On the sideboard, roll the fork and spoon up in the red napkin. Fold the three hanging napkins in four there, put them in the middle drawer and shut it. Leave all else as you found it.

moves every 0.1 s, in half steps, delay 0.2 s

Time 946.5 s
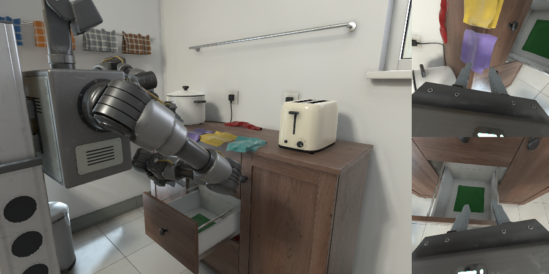C513 R471606489553567552581477447048e514572431 L467553549555565553454576455040e393484553

R486514507491480506500e502510482
R482516510491476506500
R478514512491472506500
R478514515494468506500e498520467
R479512517498466503500e502518465
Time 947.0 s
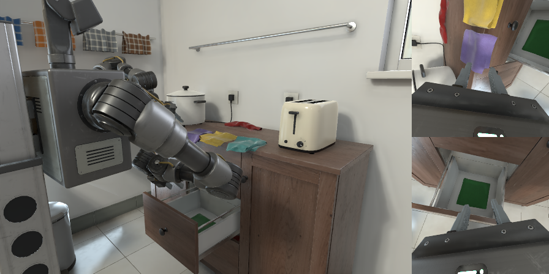C513 R468609491542573554589477461048e514575427 L467553549555565553454576455040e393484553

R484506521502462501500e502520461
R487500523506460499500e501522455
R495494523511460495500e500520452
R502488526517462489500e500520450
R514482526521464483500e501518448
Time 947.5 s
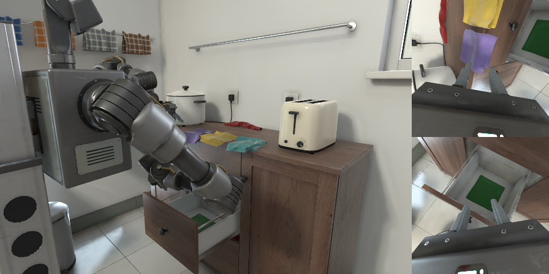C513 R463612496521575563597478492048e513582417 L467553549555565553454576455040e393484553

R527476525523468477500e500516450
R539472521527472470500e499514447
R549468516529476464500e498514446
R559466508528482458500e493514445
R564466501524490456500e490514446
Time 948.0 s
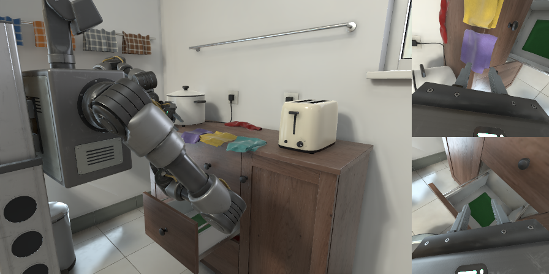C513 R467607502510559580590461517048e512587403 L467553549555564553454576455040e393484553

R568466495524494453500e489514447
R572466490521498449500e490512450
R570468484519502450500e489510455
R568470478515506452500e489506459
R560472475510508456500e490506465
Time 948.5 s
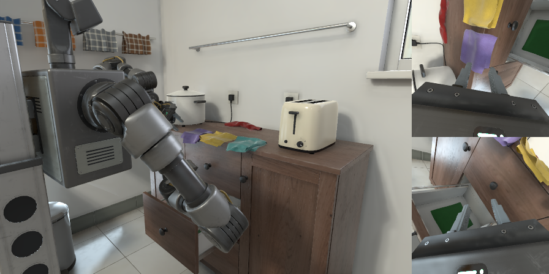C513 R485597502521534592564424514048e511590389 L467553549555565553454576455040e393484553

R553476475508508459500e489506469
R544480477506508466500
R535482480504508472500
R525486483503508478500
R517492489502506487500
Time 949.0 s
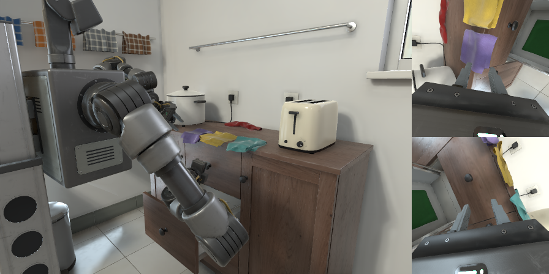C513 R500590496535514592530405503048e509591379 L467553549555565553454576455040e393484553

R508496496502502494500
hold
R500500500
hold
hold
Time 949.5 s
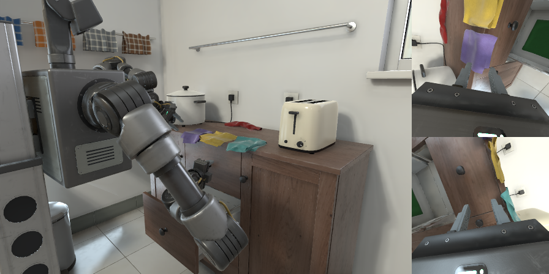C513 R504588493540509591519402501048e509591377 L467553549555564553454576455040e393484553

R520498499506508492500
R538496497511514483500
R543496497515516481500
R543492497516518479500
R539490499516518479500
R537490503516518479500
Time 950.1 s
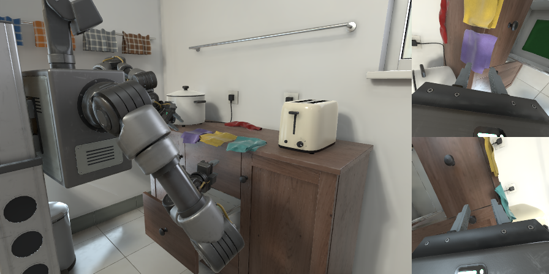C513 R512588493549496587508401491048e507592378 L467553549555565553454576455040e393484553

R536490504516518479500
R532488507515516481500
R529486510514514483500
R530486513512512486500
R529484514510512488500
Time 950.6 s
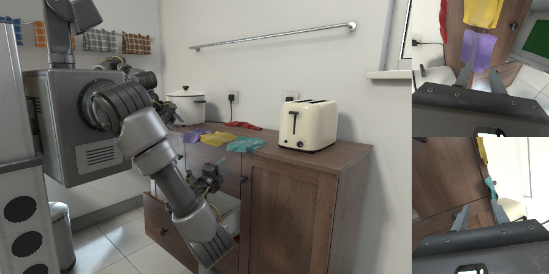C513 R521585494559474576487404477048e502596383 L467553549555565553454576455040e393484553

R527482513510510488500
R523480515512510486500
R524478514512510486503
R523476515512510489500
R522478514510510488500e480504534
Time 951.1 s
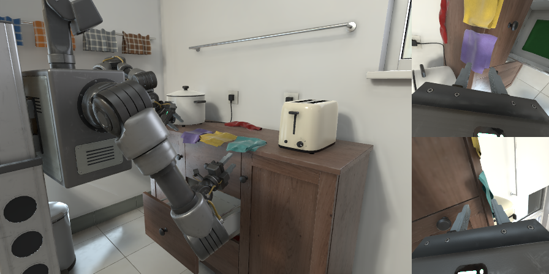C513 R528580498562458567472409469048e499597392 L467553549555565553454576455040e393484553

R513486509e481506521
R503496502501502498500
R500498500
hold
hold
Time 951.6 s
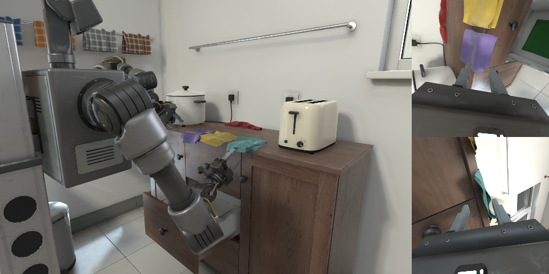C513 R532576500562450561464413466051e496598399 L467553549555565553454576455040e393484553

hold
R502498501500500500497
R503494502499500502500
R505490503498500503500
R505490503498500503500
R505492503496500502500
R502490504496500502500
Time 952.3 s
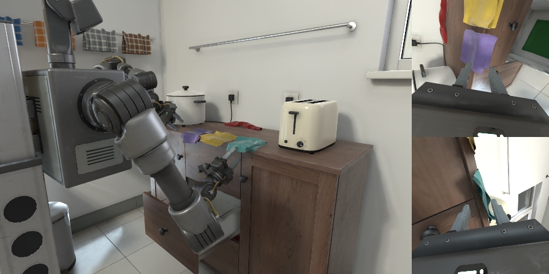C513 R533575500563452561465413466048e497597399 L467553549555565553454576455040e393484553

R502490504498500503500
R503490502498500503500
R505490503498500503497
R505490503496500502500
R502490504496500502500
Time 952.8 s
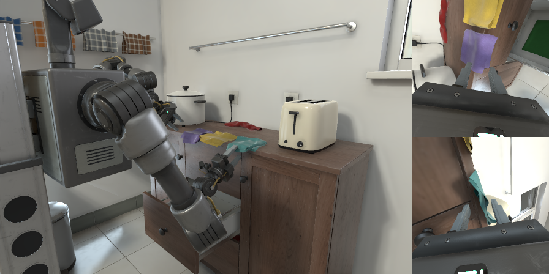C513 R534572501564455562468411469048e499596399 L467553549555564553454576455040e393484553

R502490504498500503500
R504490505498500503500
R502490504495500504500
R503490502494500506500
R503492502493500507500
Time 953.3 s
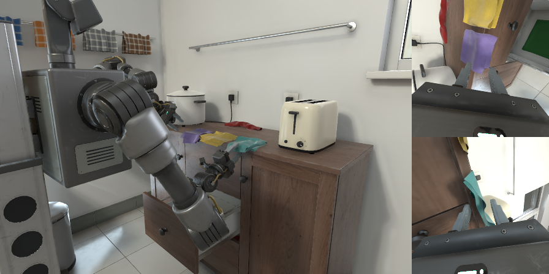C513 R535570503565458563470409471045e500596399 L467553549555564553454576455040e393484553

R503492502493500507500
R502492501493500507497
R502490504493500507497
R502490504492500509500
R503492502492500509500
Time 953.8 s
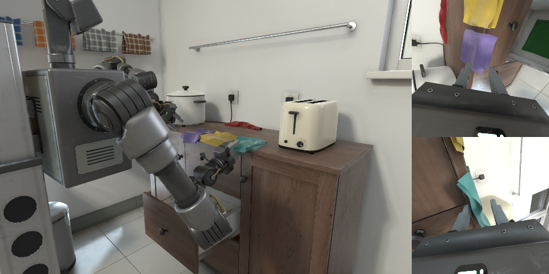C513 R536568503568467566476406477045e502595399 L467553549555565553454576455040e393484553

R503490502493500507500
R503490502493500507500
R502490504494500508500
R504490505493500507500
R504490505493500507500
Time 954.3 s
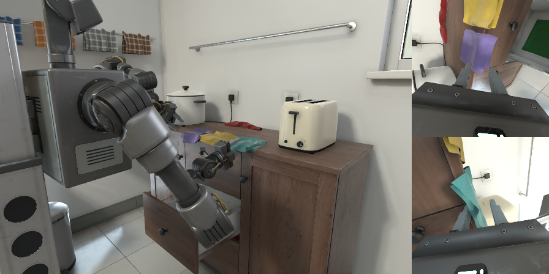C513 R536565504570478568484402485042e503594399 L467553549555564553454576455040e393484553

R500502500501500498500
R500504500504500498500
hold
hold
R500500500
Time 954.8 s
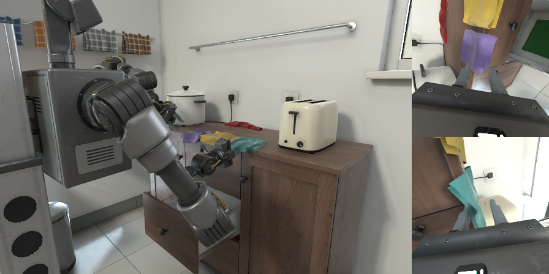C513 R536565504570482569487402488042e504593400 L467553549555565553454576455040e393484553

hold
R502500501500500500500
R502496501497500505500
R503494502493500507500
R502492501492500509500
R502490501492500509500
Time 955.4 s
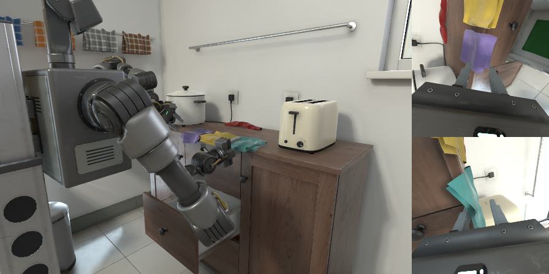C513 R537565504571485569489401490042e504593400 L467553549555564553454576455040e393484553

R502490501492500509500
R502492501492500509500
R502492501492500509500
R502490501492500509500
R502490501492500509500
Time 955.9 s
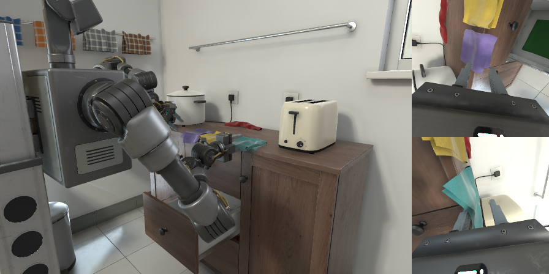C513 R537563505572497570498400498042e504592403 L467553549555565553454576455040e393484553

R502492504492500509500
R502494504492500509500
R503494502492500509500
R505494503490500508500
R506494506490500508500
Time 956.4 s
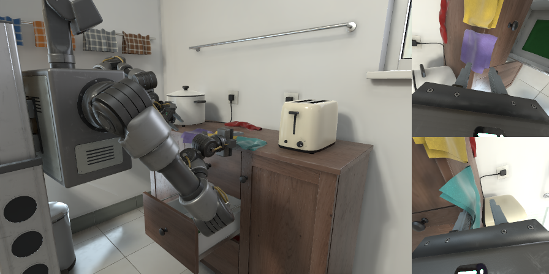C513 R538560505571508570506400505042e504591408 L467553549555565553454576455040e393484553

R507496507492502509500
R507498507492500509500
R504500505496500507500
hold
hold
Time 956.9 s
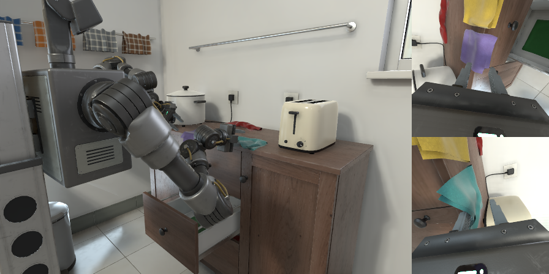C513 R540559507570519568514402513042e504589415 L467553549555565553454576455040e393484553

R500498500
hold
R503500502
R506500506
R507500507497500501500
R507500507
R507498507
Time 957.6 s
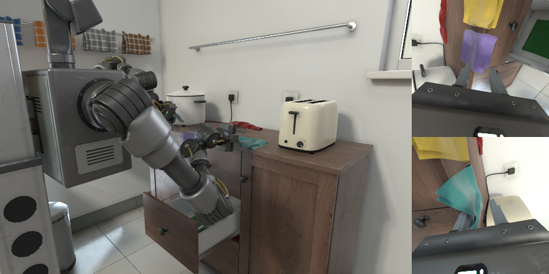C513 R540559508570520568514402513042e505588415 L467553549555565553454576455040e393484553

R507498507
R509500508
R509500508
R507500507499500502500
R507500507
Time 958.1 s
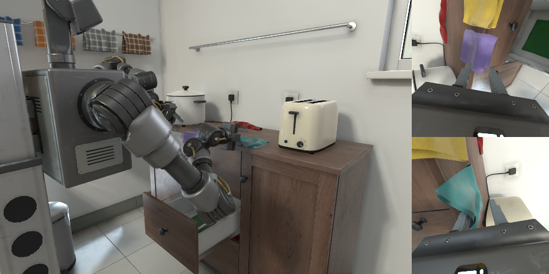C513 R543559510570520568514402514042e507587415 L467553549555565553454576455040e393484553

R506498506
R503500502
R502500501
Re508496496
hold
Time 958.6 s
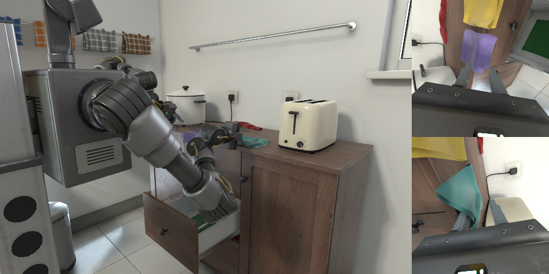C513 R544559511570521568515402515042e507586416 L467553549555565553454576455040e393484553

hold
R501500503500500500486
R502500504500500500472
R504498505
R505500503500500500467
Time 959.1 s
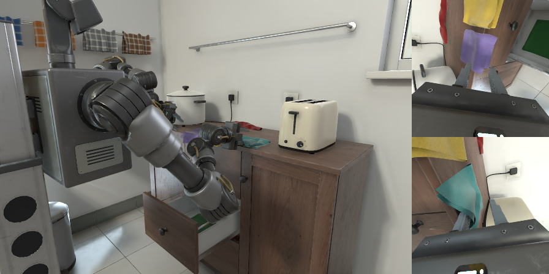C513 R544559512570521568515402515042e508586415 L467553549555565553454576455040e393484553

R505502503
R505504503
R505504503
hold
R500502500
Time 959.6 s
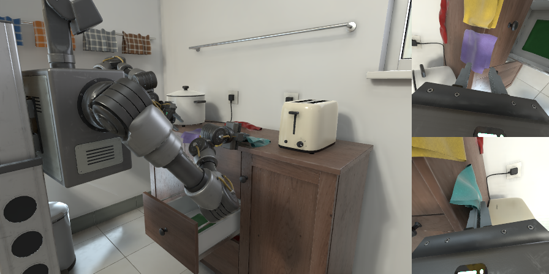C513 R546560513570521568515402515004e509586415 L467553549555565553454576455040e393484553

hold
R500500500
hold
hold
Re518488495
R499498502e547468490
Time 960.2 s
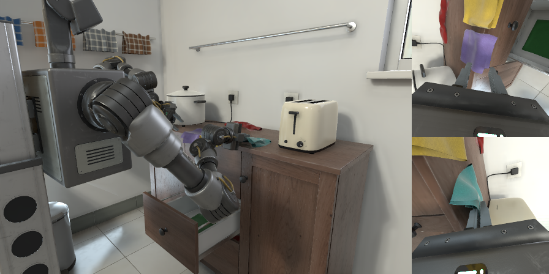C513 R546560513570521568515402515004e509586415 L467553549555565553454576455040e393484553

Re565450488
R500500500e568442488
Re581422486
Re570424491
Re567418496
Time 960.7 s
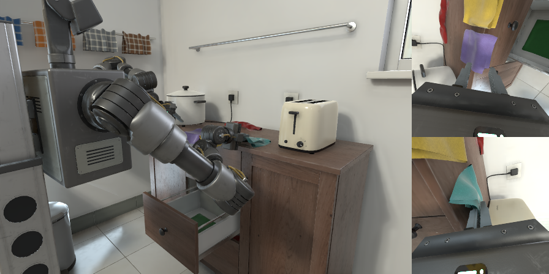C513 R546560513571520568514402514004e519578413 L467553549555564553454576455040e393484553

R503498499500500500500e559418498
Re554416502
Re547418502
Re534430506
Re530432505
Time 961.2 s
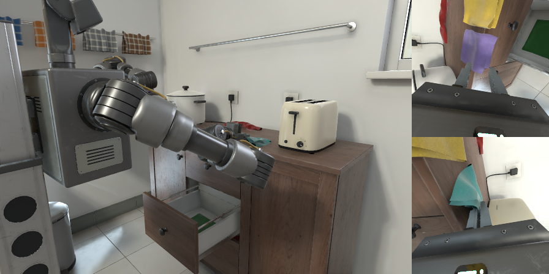C513 R546561513570521568515402514004e533559413 L467553549555565553454576455040e393484553

R498498499e524438504
Re520438506
Re517440504
R500496500499498502500e514464483
R504486498495492504500e513518441
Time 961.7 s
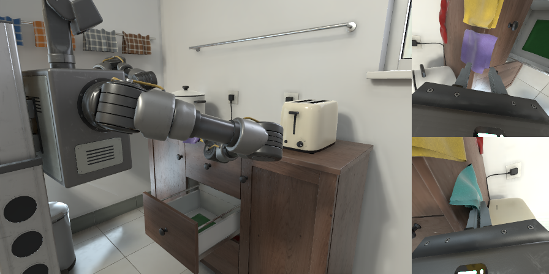C513 R546560513570521568515402514004e541541415 L467553549555564553454576455040e393484553

R506478494494486506500e504560414
R511474491495484504500e494574419
R511474491495484504500e486566441
R510474492495484504500
R509474494495484504500
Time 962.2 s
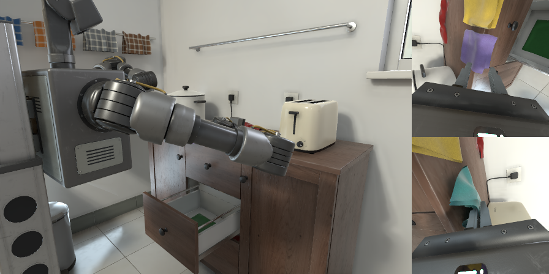C513 R548556512563526573516403520004e543545403 L467553548555564553454576455040e393484553

R506478494494486506500
R505478496492486504500
R504480498492486504500
R502478497492484504500
R499476497489480505500
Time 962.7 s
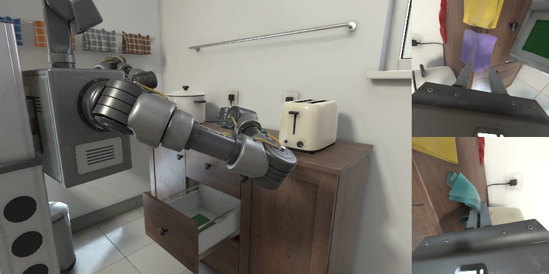C513 R550549511552531580517405526004e541551397 L467553549555565553454576455040e393484553

R497474498488478504500
R493472496488476504500
R492472494488476504500
R490472493489476505500
R487474491489476505500
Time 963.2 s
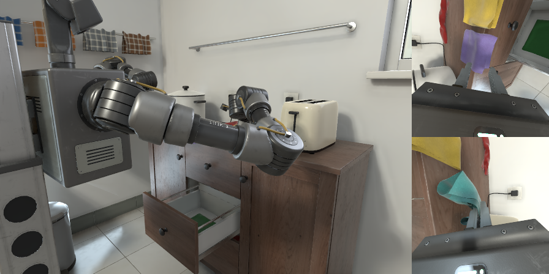C513 R549542510535541585514409538004e545542397 L467553549555565553454576455040e393484553

R485476490489476502500
R485480490489478502500
R482486491488476504500
R484492492491480503500
R492496494494490501500
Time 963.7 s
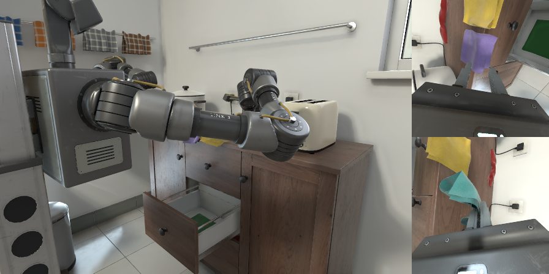C513 R545536508515550585508413549004e547532397 L467553549555564553454576455040e393484553

hold
hold
hold
hold
hold
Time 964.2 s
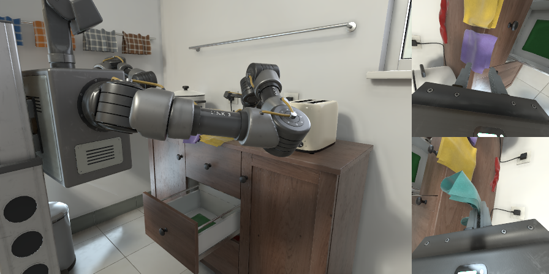C513 R544535507509553584505415553004e548529397 L467553549555565553454576455040e393484553

hold
hold
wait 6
R482500488494488498500
R461500476487476498500e506472492
R451500472485472497500e507458490
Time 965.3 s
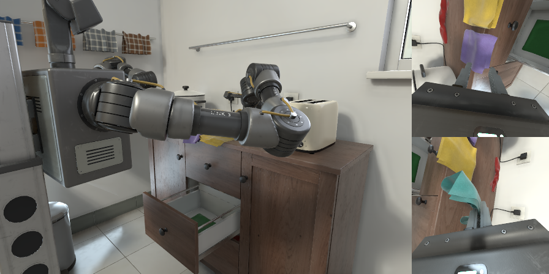C513 R543536507508553584505415553004e548529397 L467553549555565553454576455040e393484553

R450500474485472497500e507454490
R449502479484472499500e505454496
R450504481484472499500e502460504
R451502484485470497500e503456509
R451502487485470497500e501456513
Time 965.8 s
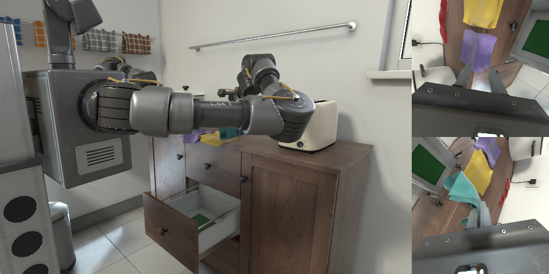C513 R530536500489564576488423563004e549520395 L467553549555564553454576455040e393484553

R452504490484472499500e500460519
R452508492485474497500e497462522
R453516495486476496500e493462524
R451526499487476494500e494470527
R446544502488478492500e491480535
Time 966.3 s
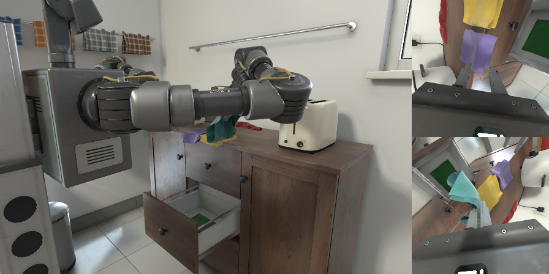C513 R516538497472575560468434568004e549507400 L467553549555564553454576455040e393484553

R443558506488480492500
R446570510488480492500
R448574514488478492500
R450574517488478492500
R455570521488482492500
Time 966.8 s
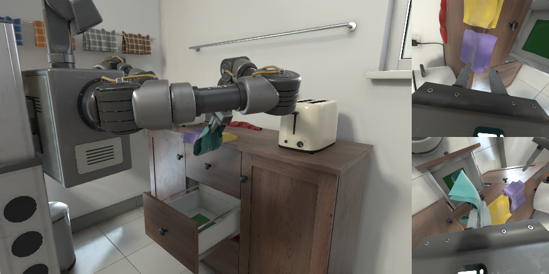C513 R503552499467582546451443567004e547506409 L467553549555565553454576455040e393484553

R460564524492488494500
R462556525498494496500
R462554528499498497500
R464554529
R466554530498498499500
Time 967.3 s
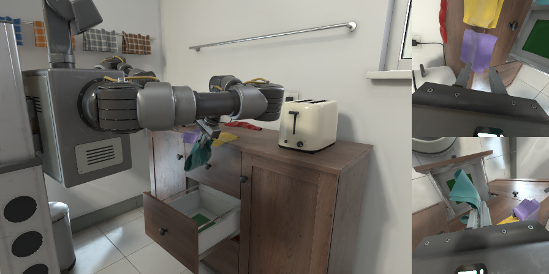C513 R491571506466587536441451564004e541515427 L467553549555565553454576455040e393484553

R467554531
R466552533
R466550533499498497500
R465550535
R469546532
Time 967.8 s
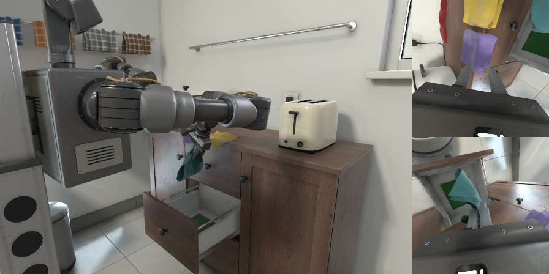C513 R482584513466588534440452564004e536522435 L467553549555565553454576455040e393484553

R482528519
R496508507
hold
hold
hold
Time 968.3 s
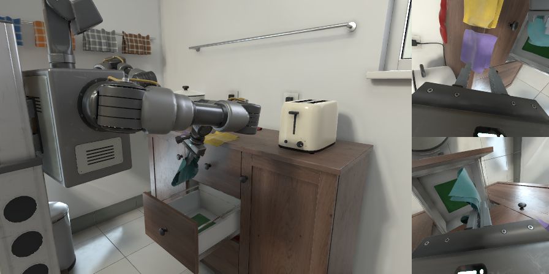C513 R477592519467588534439453563004e530528442 L467553549555565553454576455040e393484553

R500500500498498499500
hold
hold
hold
hold
